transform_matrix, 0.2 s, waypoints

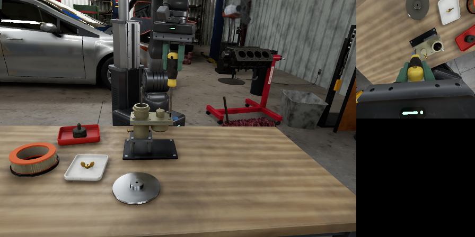R 396 -283 300, 1 1 -100, -91 -42 -1, 32. Base. Camera 863 -846 439, -56 73 -39, 77 63 7
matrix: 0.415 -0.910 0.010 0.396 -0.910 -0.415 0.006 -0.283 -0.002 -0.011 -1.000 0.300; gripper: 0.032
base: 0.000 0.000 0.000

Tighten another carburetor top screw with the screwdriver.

matrix: 0.804 -0.594 0.005 0.395 -0.594 -0.804 0.011 -0.284 -0.003 -0.012 -1.000 0.301; gripper: 0.022
